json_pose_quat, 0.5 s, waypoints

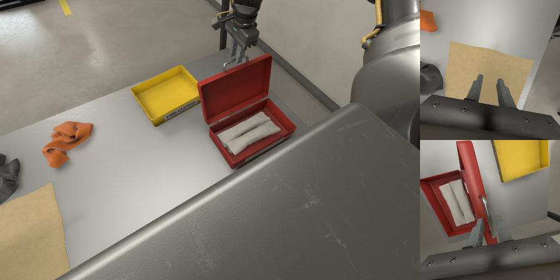R 555 -411 300, 9 0 -100, 100 -1 9, 27. L 439 456 174, 1 -14 -99, -100 0 -1, 31. Base. Head -31 61. Camera 106 -34 741, 41 -25 -87, -52 -86 0
{"right": {"position": [0.555, -0.411, 0.300], "rotation": [0.033, 0.711, 0.701, 0.031], "gripper": 0.027}, "left": {"position": [0.439, 0.456, 0.174], "rotation": [0.046, 0.704, -0.707, 0.052], "gripper": 0.031}, "base": [0.000, 0.000, 0.000], "head": [-0.543, 1.065]}

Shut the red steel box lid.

{"right": {"position": [0.555, -0.411, 0.285], "rotation": [0.030, 0.710, 0.702, 0.036], "gripper": 0.023}}
